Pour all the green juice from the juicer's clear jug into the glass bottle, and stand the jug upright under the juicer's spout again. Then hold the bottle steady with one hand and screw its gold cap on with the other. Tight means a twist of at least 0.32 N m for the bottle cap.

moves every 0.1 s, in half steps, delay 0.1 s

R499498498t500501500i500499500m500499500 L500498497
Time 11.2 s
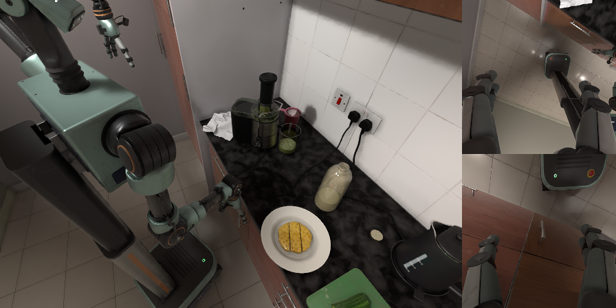C547 R492748385500600500426500567126t500425646i512574647m488574647e441666329 L384593477500600500574500433126t500575645i512426647m488426647e315523439

R495484497t500505500i500495500m500495500
R488464497501502502500
R483446495502508503500t500504500i500496500m500496500
R482432496504516505500t500502501
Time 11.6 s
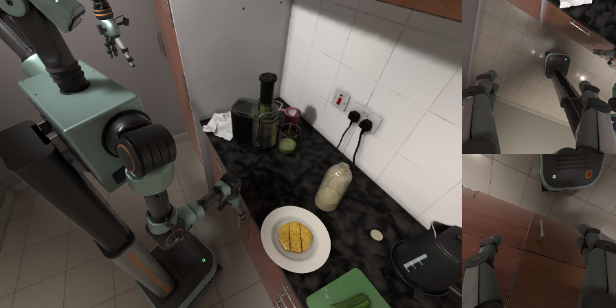C547 R490744385499600500427499568122t500430646i512569647m488569647e439665328 L384593477500600500574500433126t500575645i512426647m488426647e316522439

R486430498506522508500t500512503i500491502m500491502
R490432500509526511500t500503501i500497501m500497501
R495434504508530514500t500512502i500491502m500491502
R499438506508532517500t500498499i500501499m500501499
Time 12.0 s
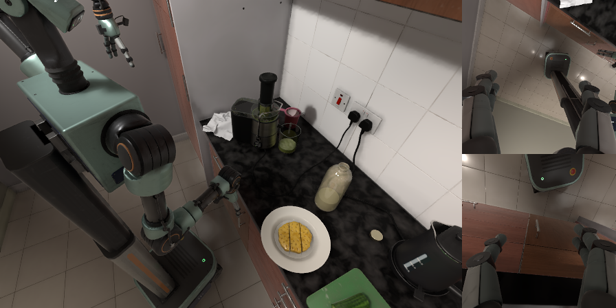C547 R487727385493599507442490581110t500437648i512563648m488563648e439664322 L384593477500600500574500433126t500575645i512426647m488426647e316522439

R506442511510532520500t500506501i500495501m500495501
R510442513510530520500t500492497i500506498m500506498
R517440515512530521500
R522436516510530523500
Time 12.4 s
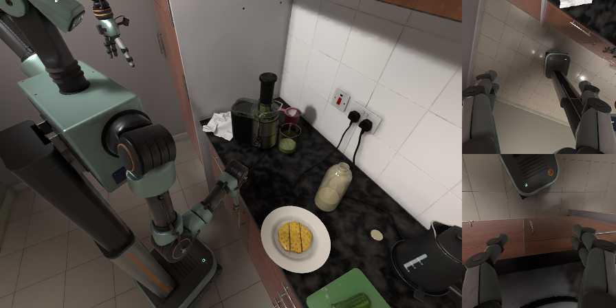C547 R488716388483597516461479590109t500437647i512563648m488563648e447664318 L384593477500600500574500433126t500575645i512426647m488426647e316523439

R532434515509530524500t500497499
R544430517510530525500
R552432520510530525500
R557432527510532523500
